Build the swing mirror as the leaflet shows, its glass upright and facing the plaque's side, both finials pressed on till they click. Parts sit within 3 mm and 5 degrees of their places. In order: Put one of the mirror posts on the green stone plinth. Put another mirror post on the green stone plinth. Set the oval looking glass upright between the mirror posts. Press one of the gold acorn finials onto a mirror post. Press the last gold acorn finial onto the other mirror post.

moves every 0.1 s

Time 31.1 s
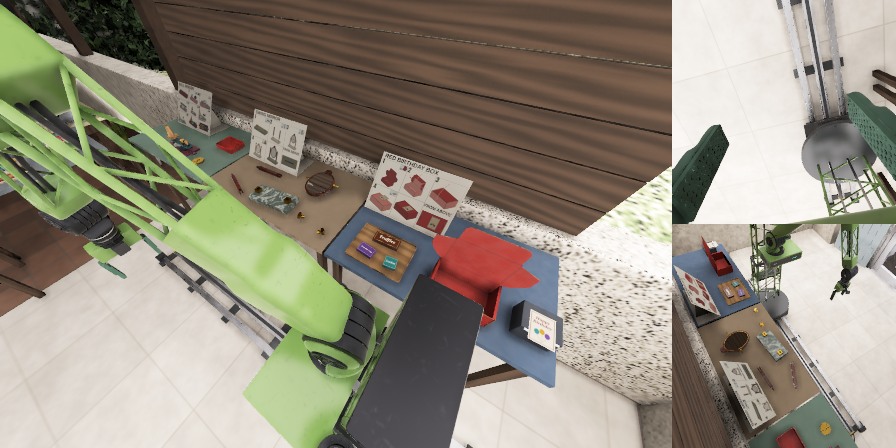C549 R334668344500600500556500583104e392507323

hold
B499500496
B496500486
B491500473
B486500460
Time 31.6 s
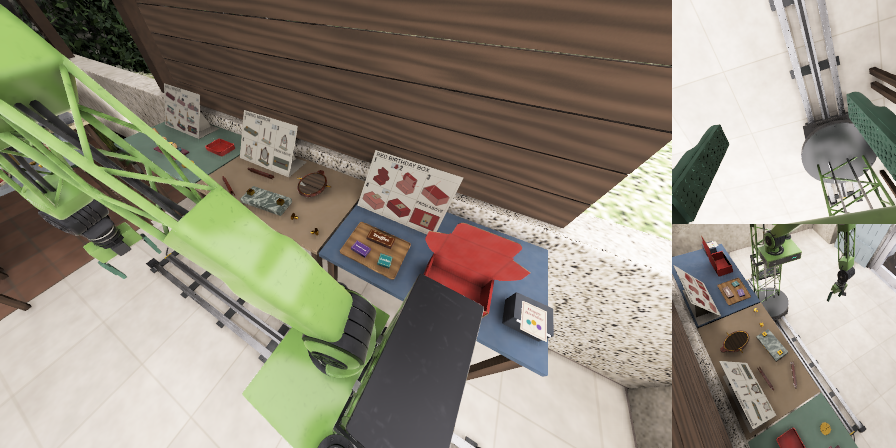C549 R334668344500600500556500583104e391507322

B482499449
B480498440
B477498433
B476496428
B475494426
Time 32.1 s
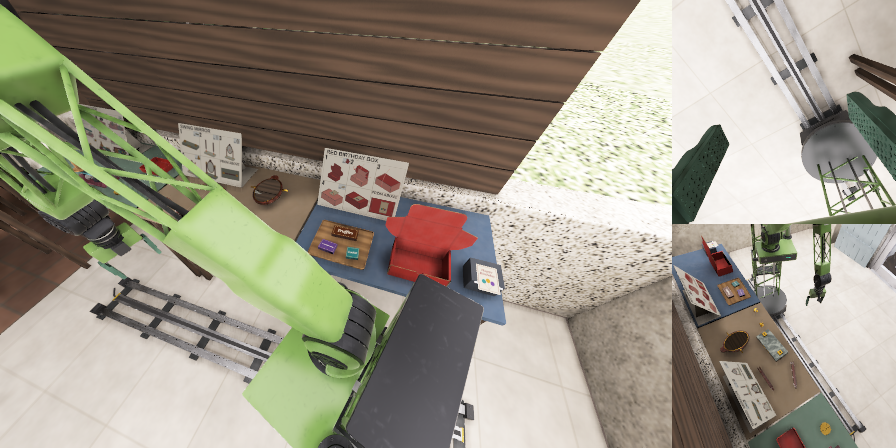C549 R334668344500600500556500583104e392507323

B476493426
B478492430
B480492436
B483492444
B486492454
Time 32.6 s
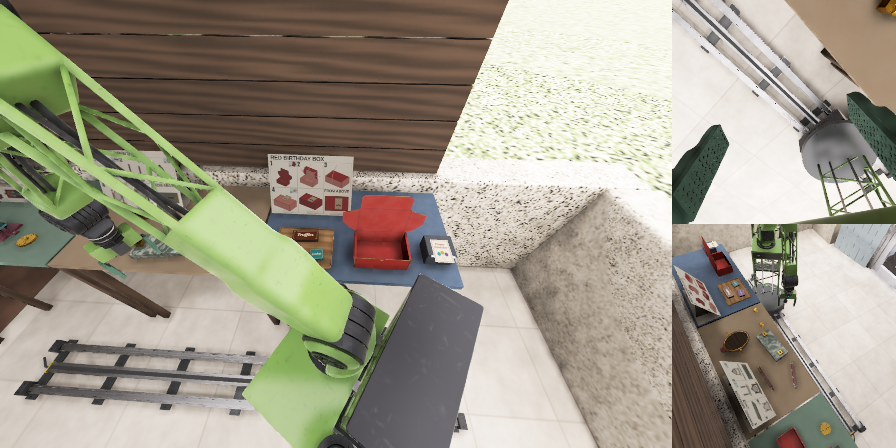C549 R334668344500600500556500583104e392507323

B490494465
B494496478
B498498491
hold
hold
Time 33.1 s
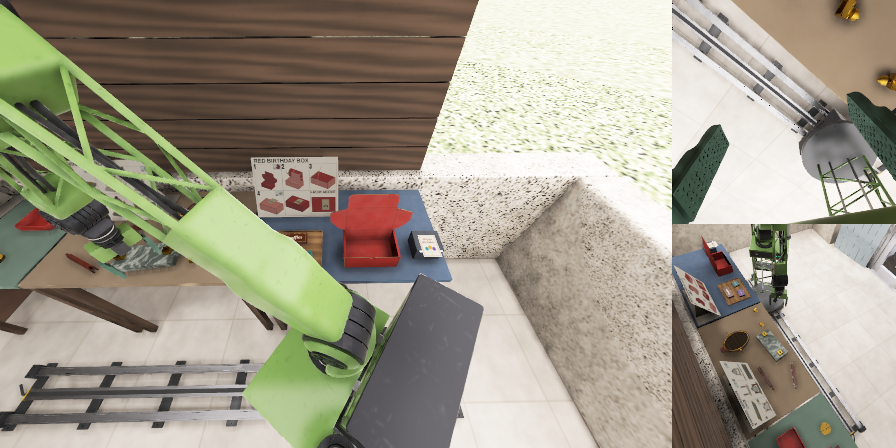C549 R334668344500600500556500583104e392507323

hold
hold
hold
R493503502500497501500
R483506505501493501460
R469510509502487502460
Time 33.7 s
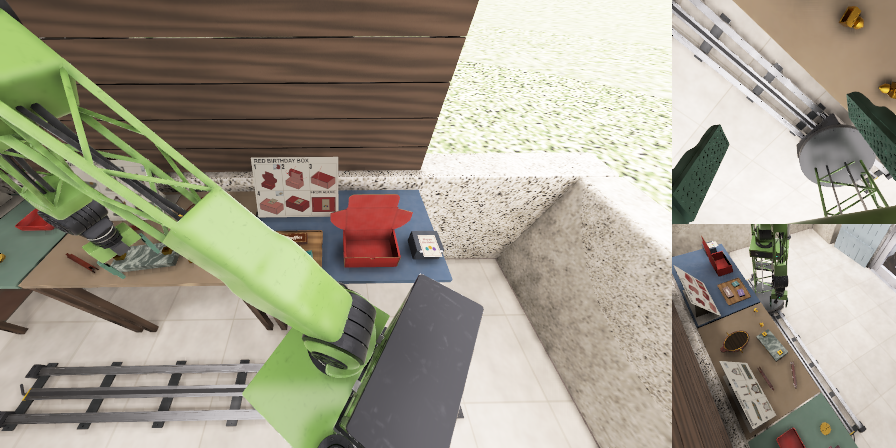C549 R331669345499600501552500585102e390509323

R458513512502481504460
R451515515503476505460
R449515516504473505463
R447514515506470505500
R447513516507469506500
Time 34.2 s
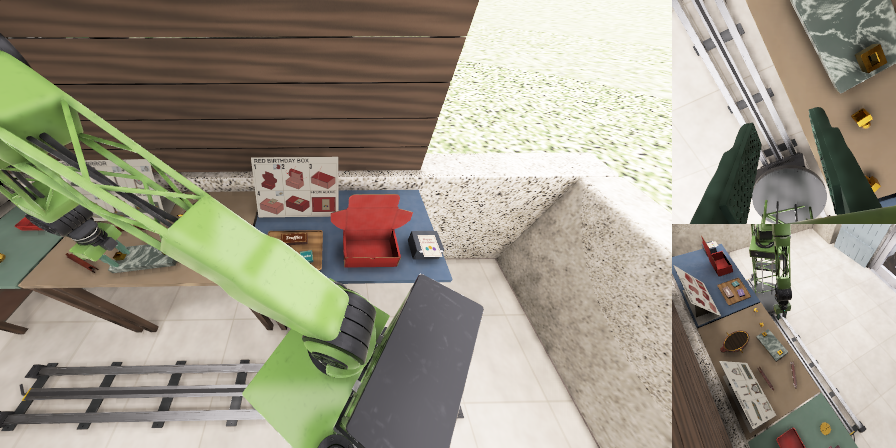C549 R305677352491599505508496600040e377522326

R447513516507468506500
R448513516508467505500
R449512515510467505500
R450511515511467505500
R452511515511467504500
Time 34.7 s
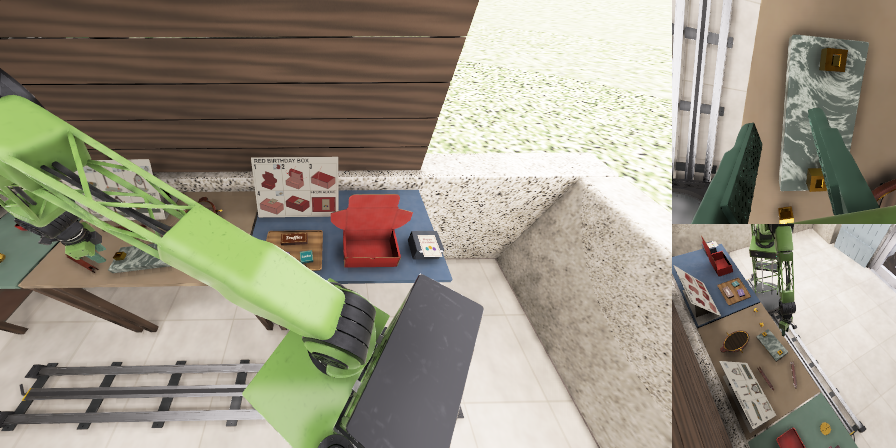C549 R277683361478597510450479584040e366537329

R453511514512467504500
R453511513513468504500
R454510513514468503500
R456511513514468502500
R457511513515469502500
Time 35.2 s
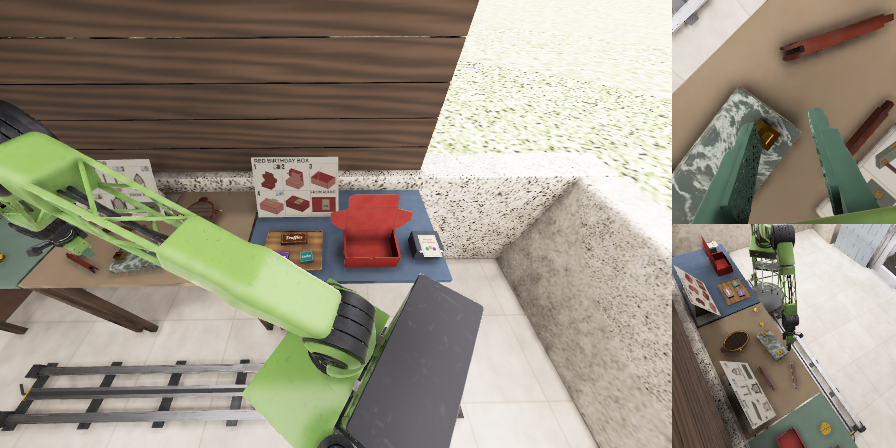C549 R252690368466593515414463534040e356554332

R457511513516470502500
R457512512517470502500
R459512512518470502500
R460512512518470501500
R461513512519470501500
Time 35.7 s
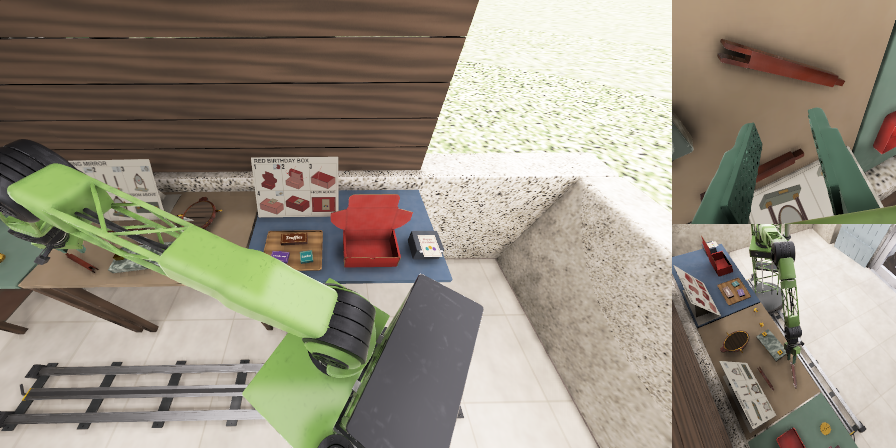C549 R229696375454587521413461470040e347573333

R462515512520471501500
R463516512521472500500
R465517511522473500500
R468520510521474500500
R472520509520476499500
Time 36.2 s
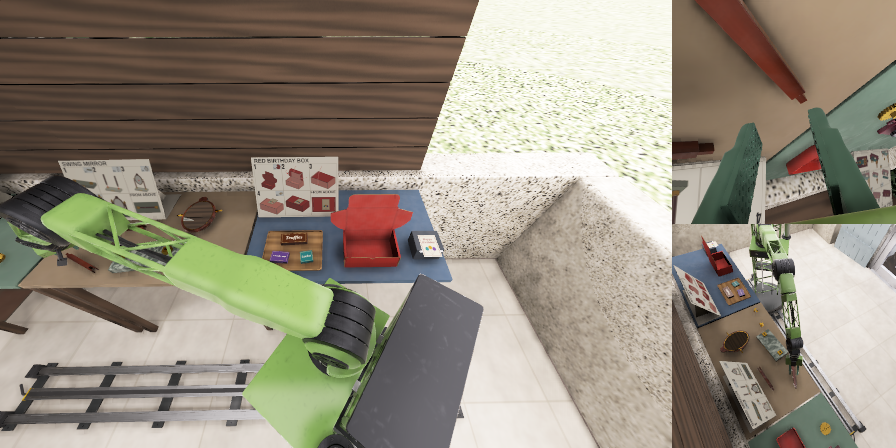C549 R210705381443578525443485419040e340596335

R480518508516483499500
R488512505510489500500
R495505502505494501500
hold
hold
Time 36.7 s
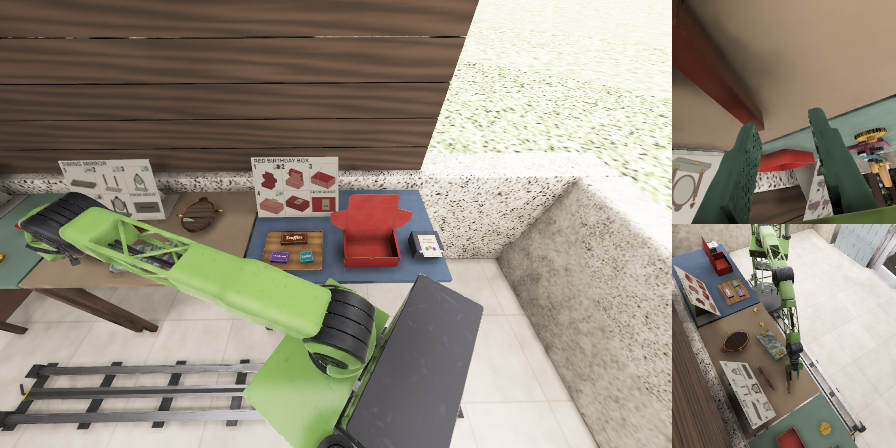C549 R204711383439575527460500409040e339607336

hold
hold
R499501506500501500500
R499502512
R498505519500501500500
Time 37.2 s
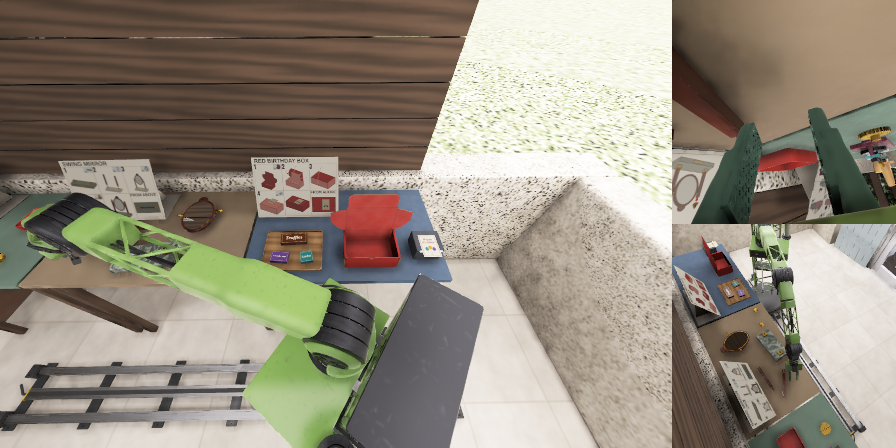C549 R204712386439575527459500409040e339609337

R497505522501502500500
R496508521
R495510518500501501500
R492513514500501501500
R491516508
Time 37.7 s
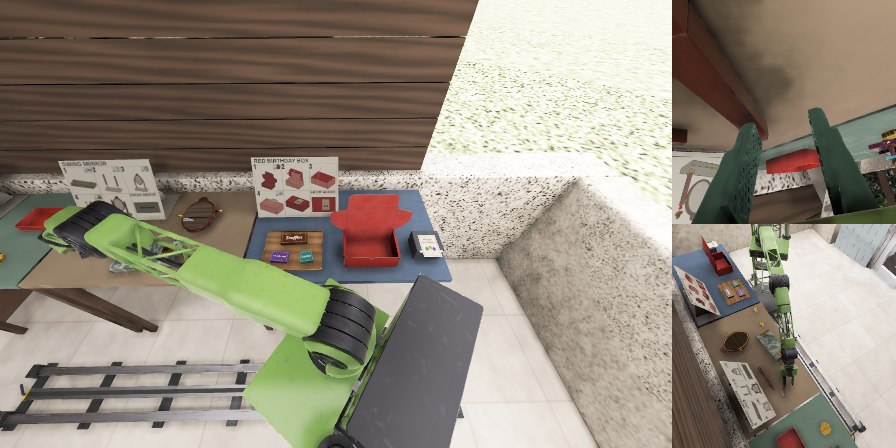C549 R202715396440574529457500410040e339622342

R493514503
R496514502
hold
hold
R498514500
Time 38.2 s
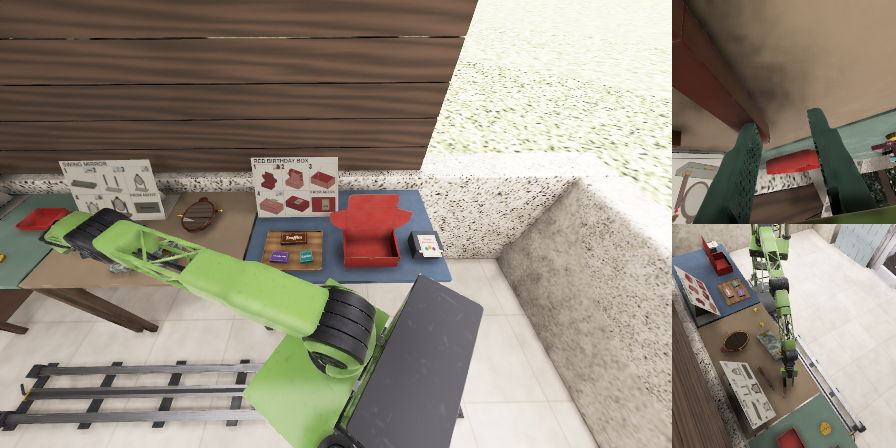C549 R199717397440574531456502410039e338627342

hold
R499513500
R499508500
R501501499
R505492497
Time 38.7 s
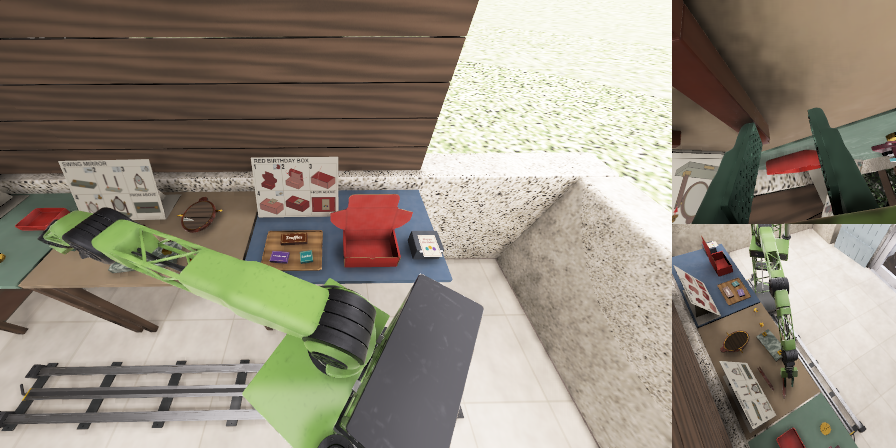C549 R200717397440574531456501410040e338626342

R510484495
R510482496
R506490497
R503498498
hold
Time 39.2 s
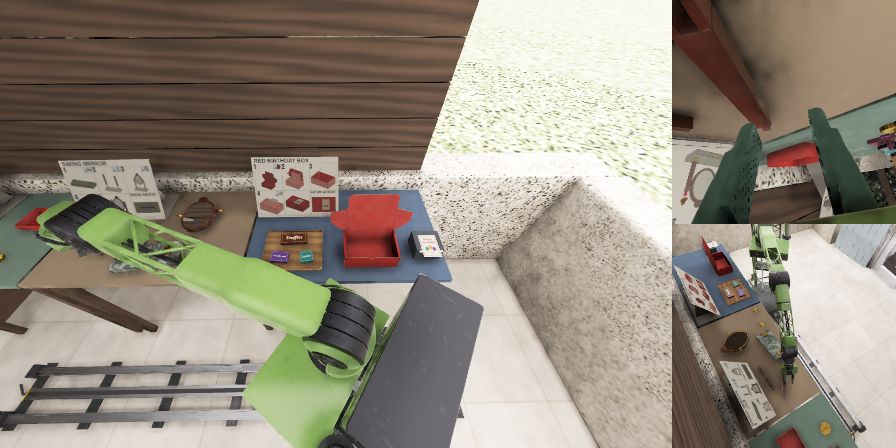C549 R203711395440574530456500410040e340613342

R500499500
hold
hold
hold
hold
R499500500
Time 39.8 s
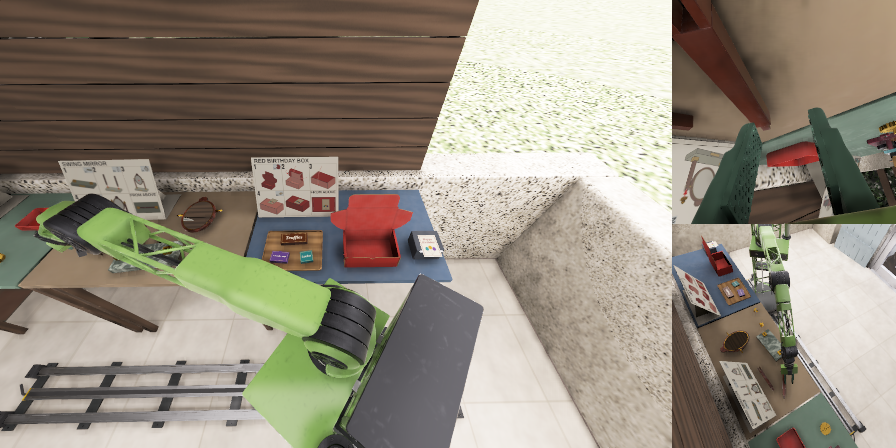C549 R203711395440574530456500410040e339613342

hold
hold
hold
R500491502
R500481505500501501500
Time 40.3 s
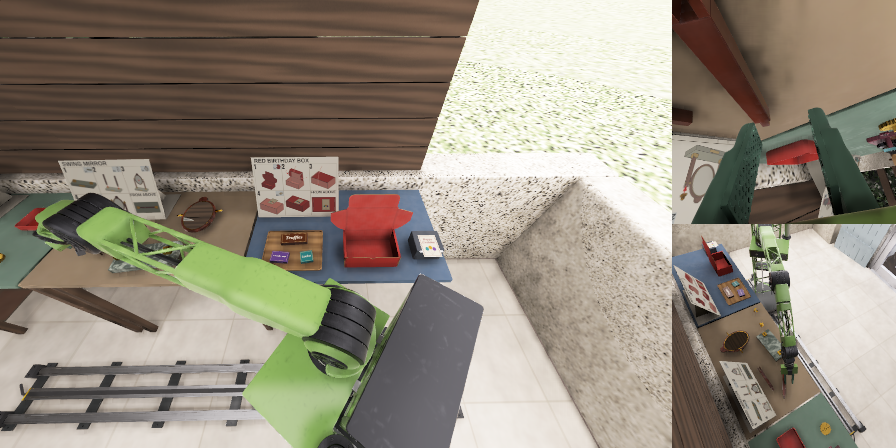C549 R203710396440574530456500410040e340613342

R501466508501502503500
R502456510502502504500
R502448511503503504500
R501450512502503504500
R498464510502503504500
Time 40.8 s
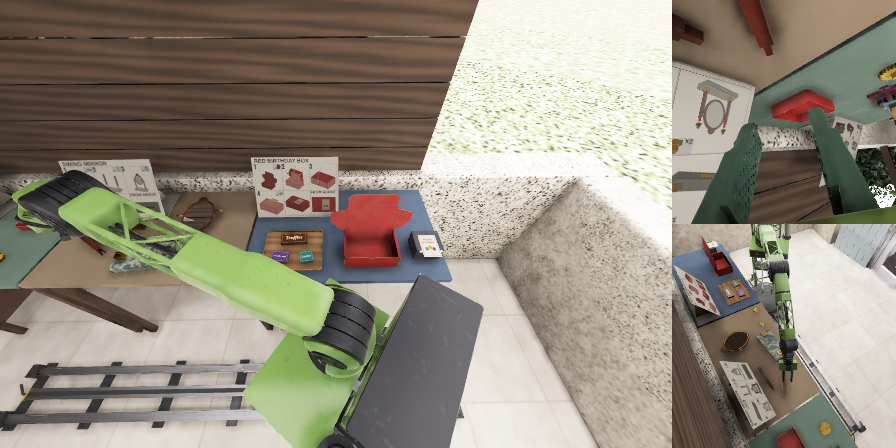C549 R204684402436568535452500412040e343596342

R498478509502502503500
R498491504
hold
hold
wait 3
R500501500
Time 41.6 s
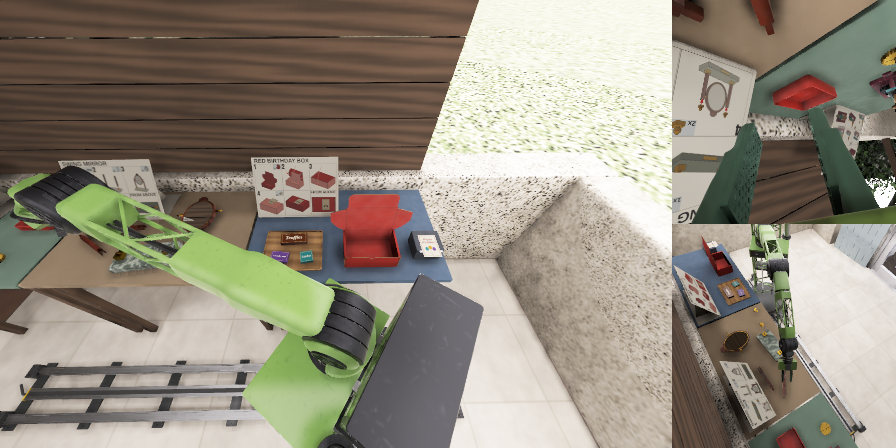C549 R203680403435566537451500413040e344593343

hold
hold
hold
R500502500
R500507500e500507500
R500514500e500514500
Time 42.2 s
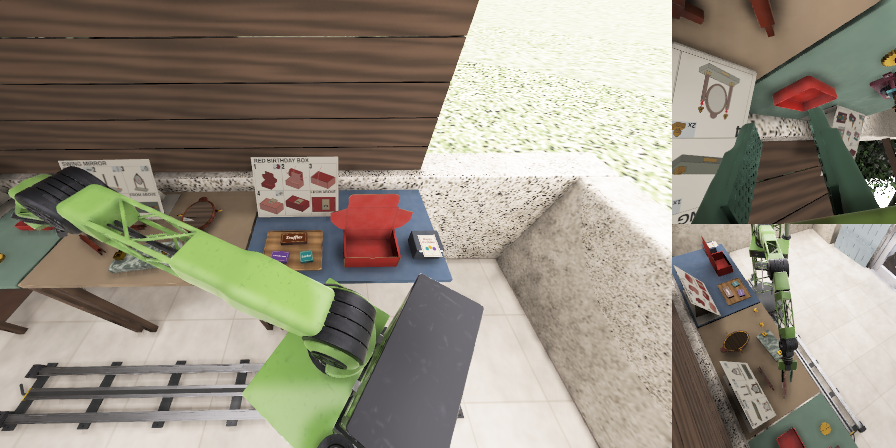C549 R203681403435566537451500413040e344593343

R500521500e500520500
R500524500e500523500
R500526500e499524500
R500523500e500522500
R500519500e500520500
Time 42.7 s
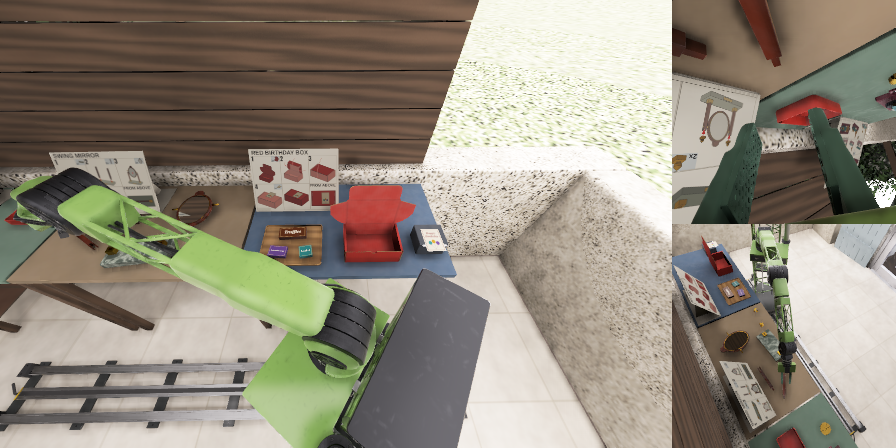C549 R203682403435566537451500413040e344594343

R500520500e500521500
R500522500e500521500
R500520500e500520500
R500519500e500520500
R500520500e500521500
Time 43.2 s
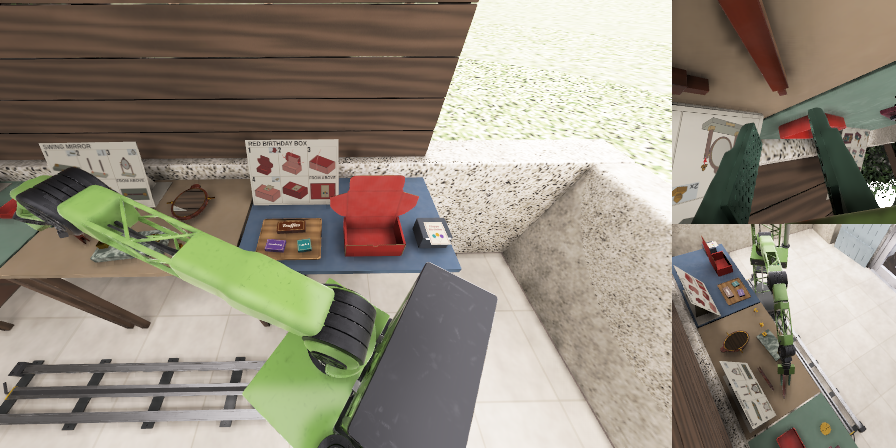C549 R203682403435566537451500413040e344594343

R500519500e500519500
R500512500e501514500
R500504500
hold
hold
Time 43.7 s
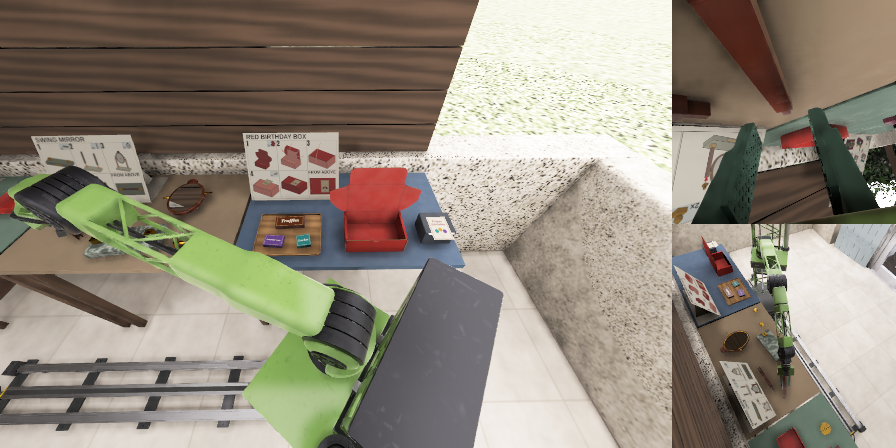C549 R203680403435566537451500413040e344593343

R497502503500501501500
R495502505501501502500
R495504505501501502500
R496505504
R497505502
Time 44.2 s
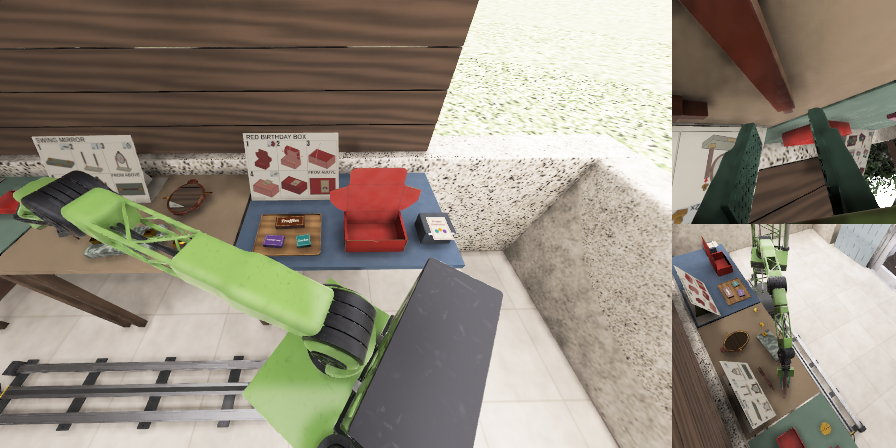C549 R201682405434564539450500414040e343597343

hold
R500498500500500501500
R500500500
hold
hold
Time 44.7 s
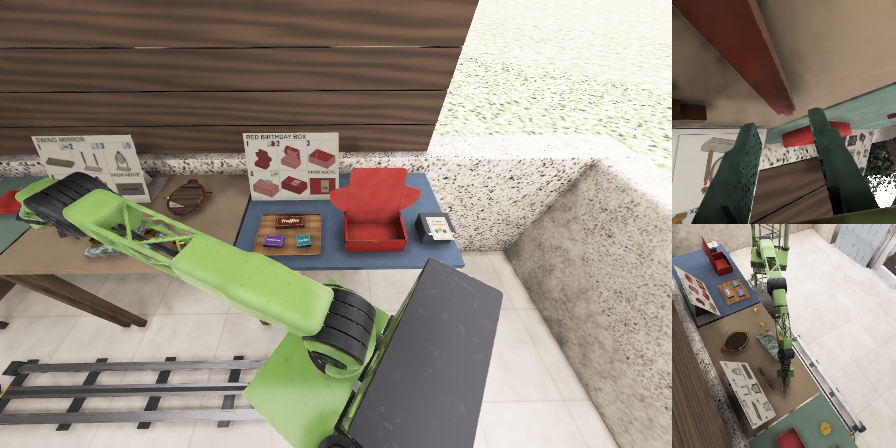C549 R201682405434564539450500414040e343598343

R498503501
R496506502
R495511503
R494513504500499499500
R493514504
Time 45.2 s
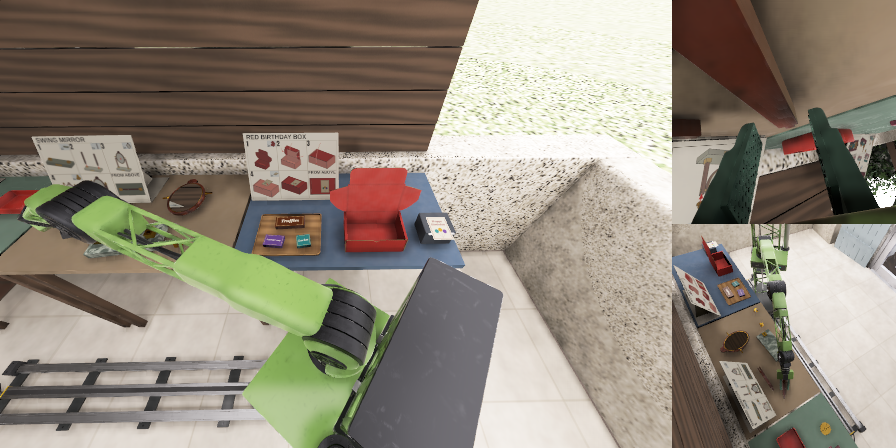C549 R199686407434565538450500413040e342605344

R494512504
R496508502
R497505502
hold
hold
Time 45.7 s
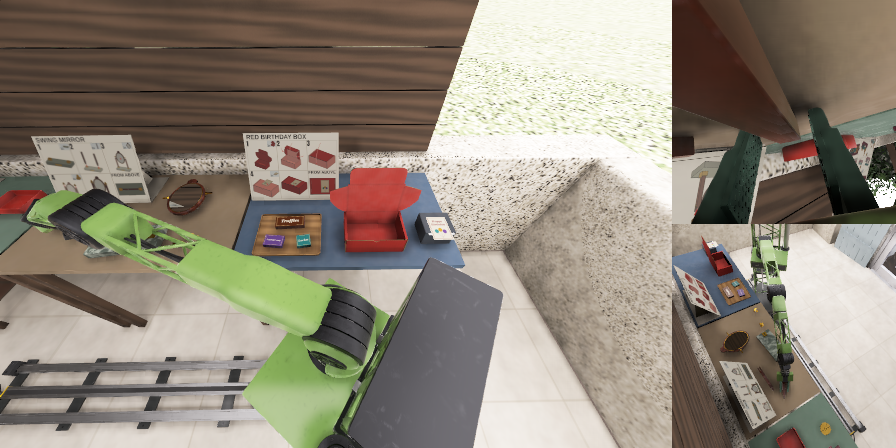C549 R197690408434565538450500413040e341612345

hold
R500500500500500500460
hold
hold
hold
hold
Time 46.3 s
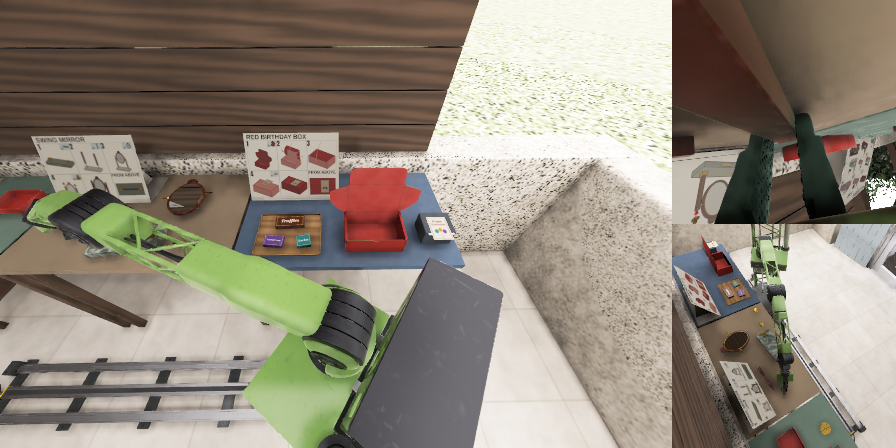C549 R197690408434565538450500413019e341612345

hold
hold
hold
R500495500
R500489500
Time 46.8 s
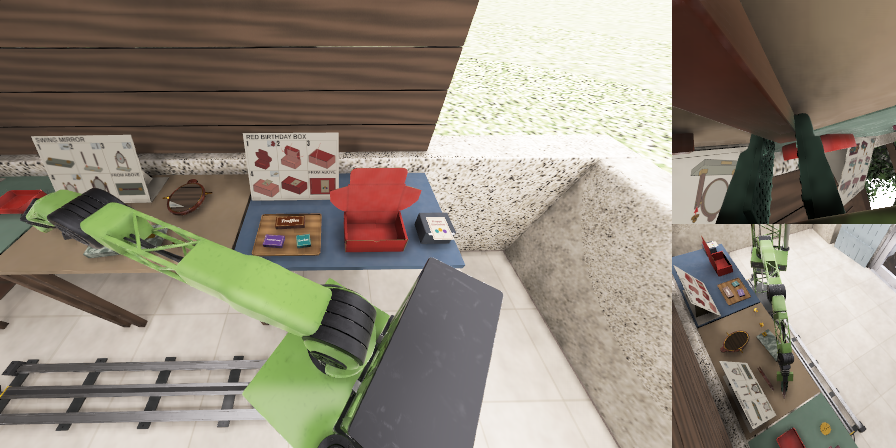C549 R197689408434565538450500413018e341611345

R501478499497502501500
R503469497493505503500
R511464491484510506500
R520467484475516509500
R527472480472519510500
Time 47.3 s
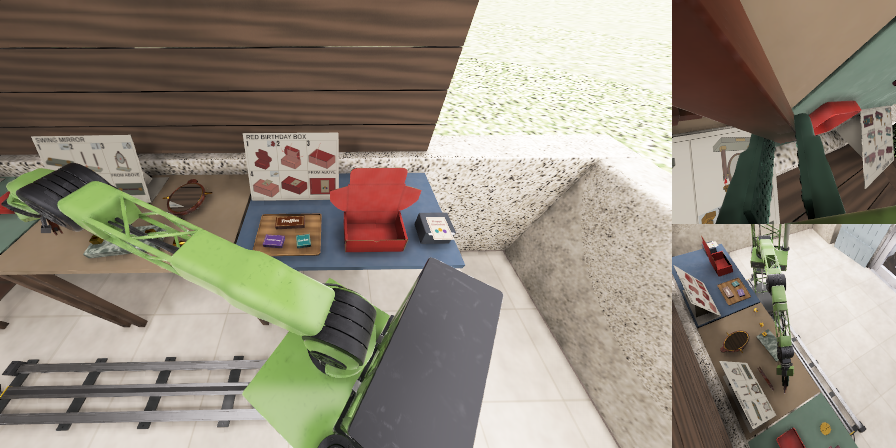C549 R203672403433567532437470428018e345592344

R531478477471519509500
R532483476472519507500
R532486477473519506500
R530490478475517505500
R528492481477515504500
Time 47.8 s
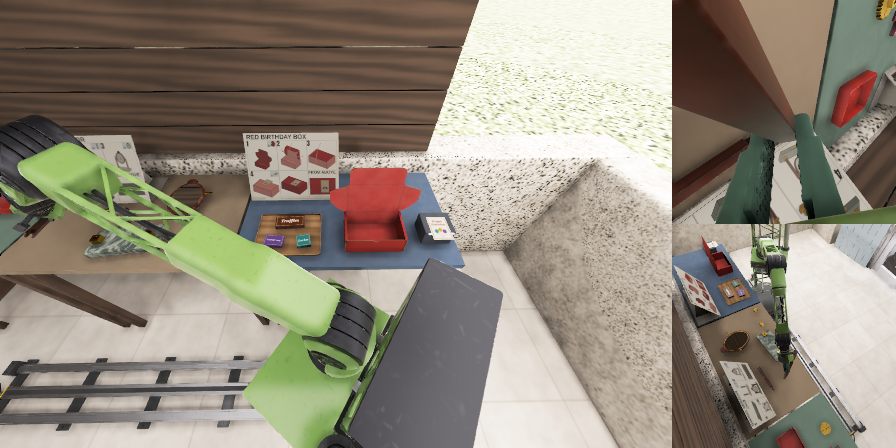C549 R219664391432570522426436477018e354563341

R525494483479514503500
R525494483480514503500
R525495483480514503500
R527496482479515502500
R528497482478516502500
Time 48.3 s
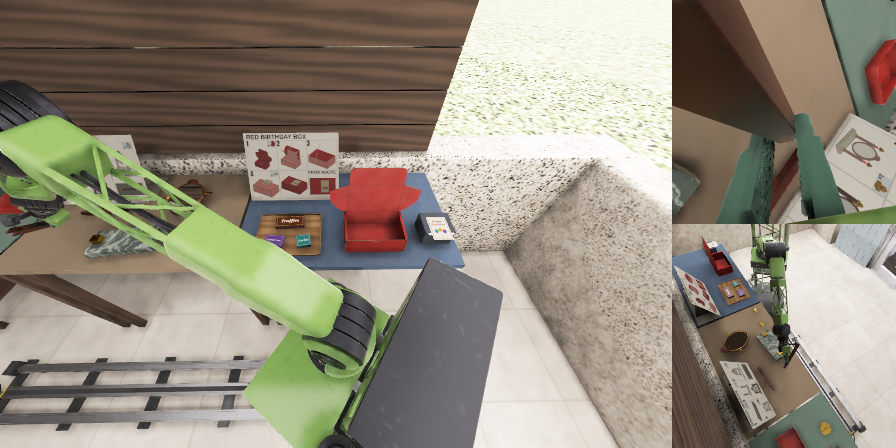C549 R233661381433573513431432524018e362548339

R532497481475518502500
R534497481473520501500
R535498481472521500500
R534501482472522499500
R532502487472522499500
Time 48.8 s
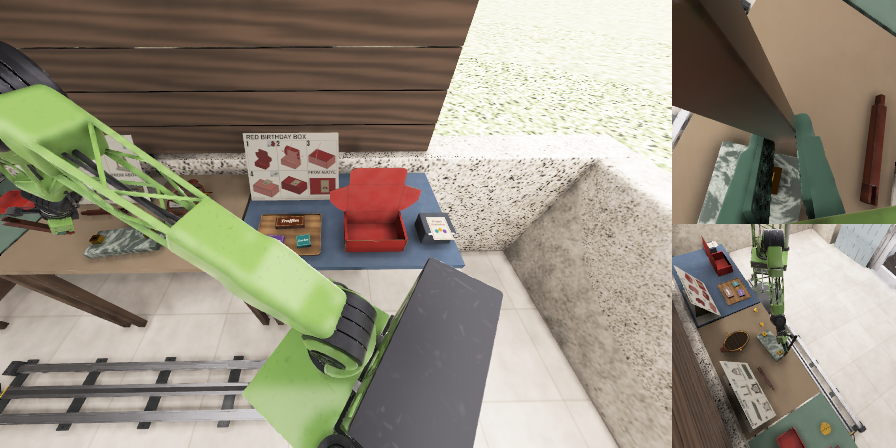C549 R251660371434575502453457577018e371535338

R530505491472521498500
R525507499473521497500
R519510505475520497500
R511510509481514498500
R504508510488508498500
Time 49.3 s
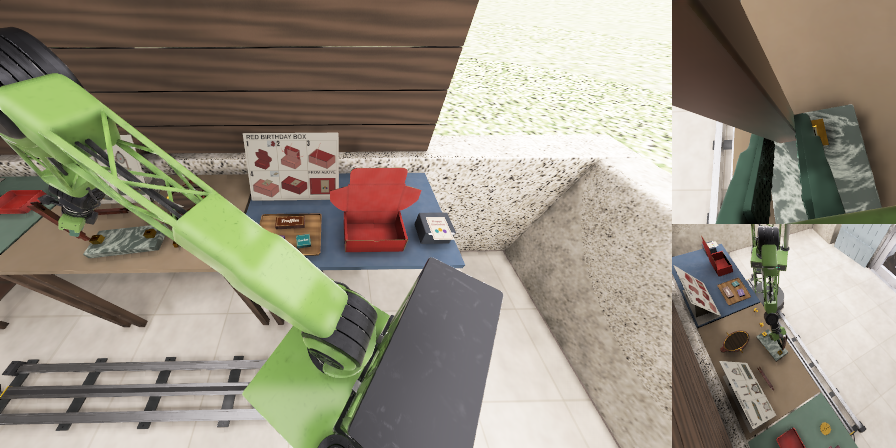C549 R261663372436576492482495598018e375532343

R501504507495504499500
hold
hold
R499500500500500500500
hold
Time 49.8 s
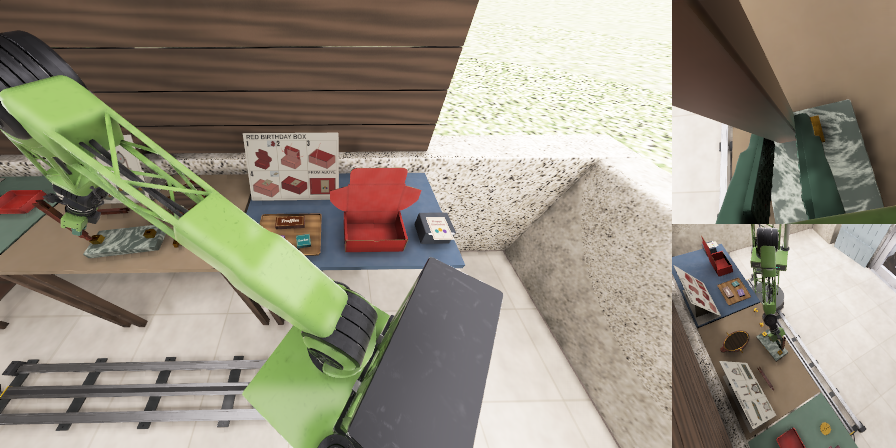C549 R262665374436576491486500599018e375534345

hold
R499499503
R498499507500499500500
R498502510500498500500
R498505510499498500500
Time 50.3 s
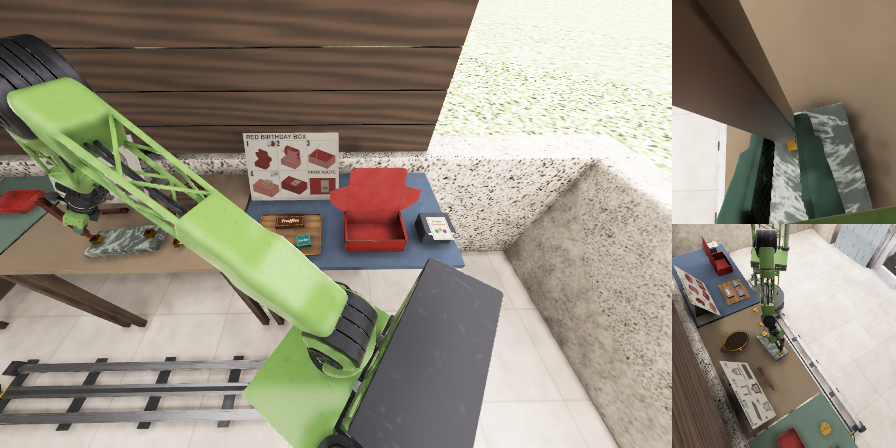C549 R261665377436576489484500599018e375535347

R498506507
R499506503500499500500
hold
hold
hold
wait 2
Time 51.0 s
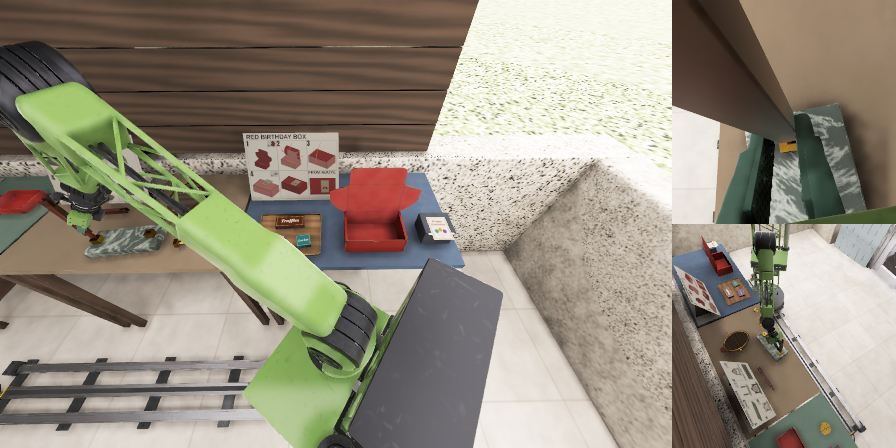C549 R260667378436576488482501598018e374537348

R501501500500501500500
R501503500
R500504500
R500505500
R500505500
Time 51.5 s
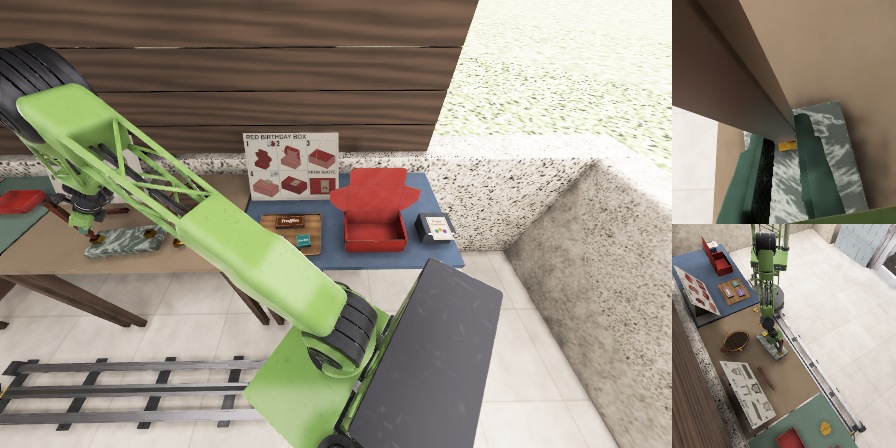C549 R261668378436576489483501599018e374538349

R500506500
R500505500
R500504500
R500505500
R500505500
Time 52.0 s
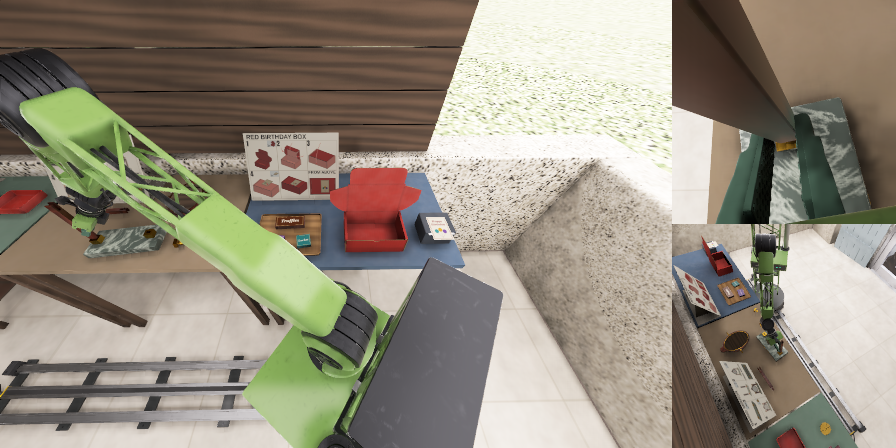C549 R261672378436576489483501599018e373540349

R500505500
R500505500
R500505500
R500505500
R500507500
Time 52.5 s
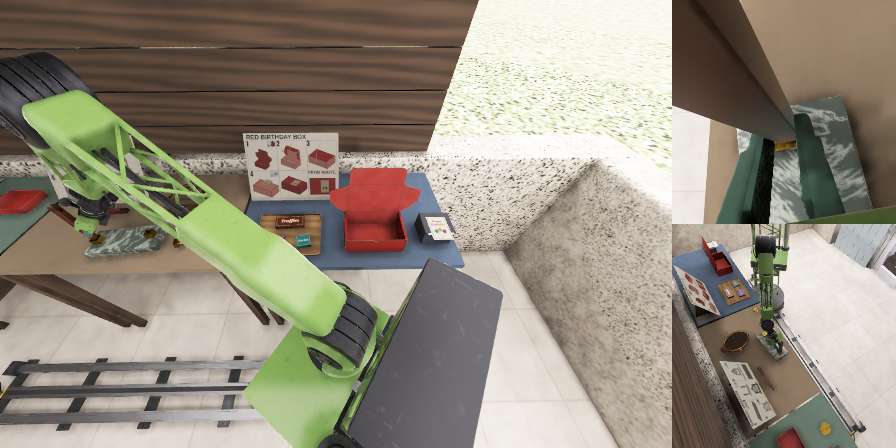C549 R261673378436576489483501599018e372541350

hold
hold
R500505500501500498521
R500502500
hold
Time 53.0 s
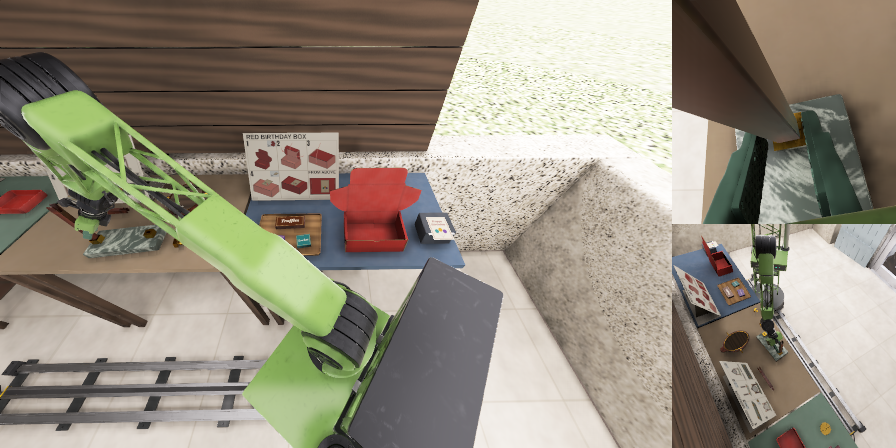C549 R261674378437577489483500599029e372541349

R500498500
hold
hold
hold
hold
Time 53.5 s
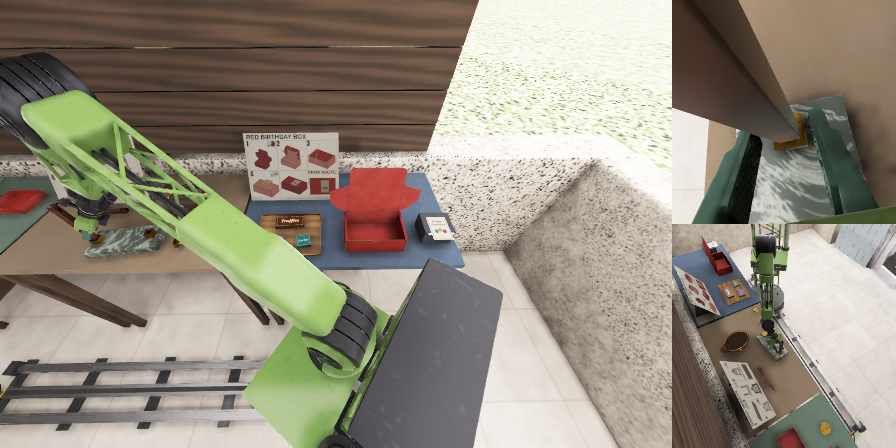C549 R261674378437577489483500599040e372541349

R503496500
R507492501
R513485502
R518479505
R521472511
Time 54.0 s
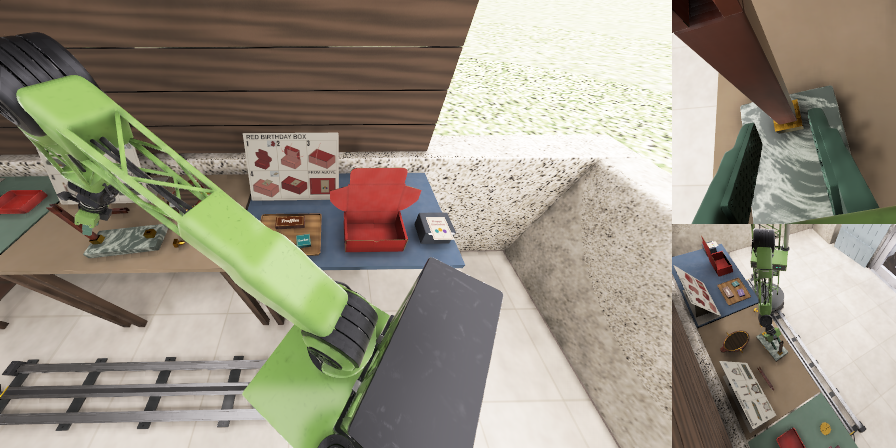C549 R267666380437577489483500599040e376535349

R520471519499501501500
R508479534499502501500
R493491546500502501500
R482504549
R476510546500502501500
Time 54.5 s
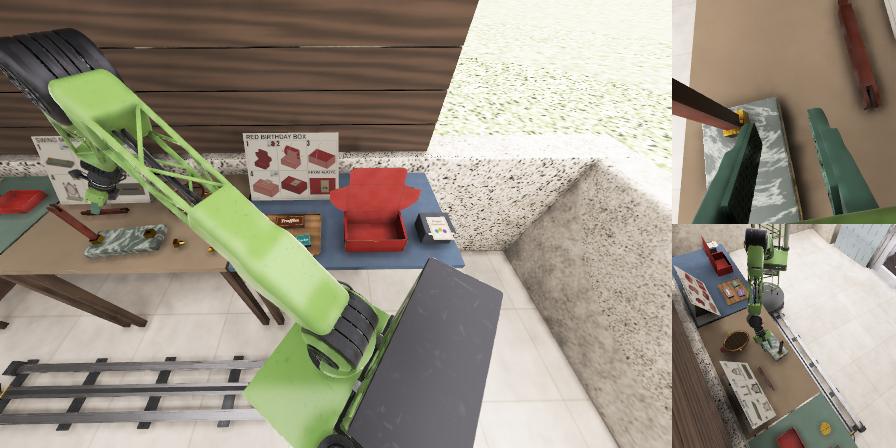C549 R266660401435576491486500599040e382535359

R473516544
R471521541500502501500
R469525537
R468529533500502502500
R469533527
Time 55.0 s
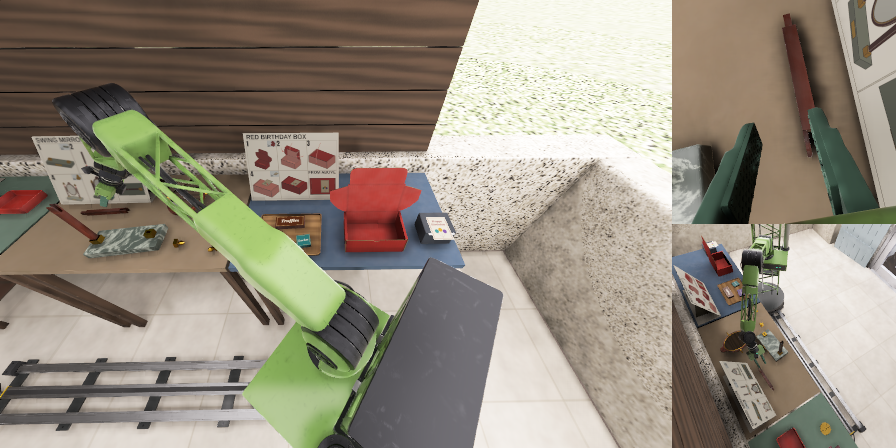C549 R250673422434575492489501599040e373559371

R471533519
R478527510501501501500
R487519503
R494507500500501501500
hold
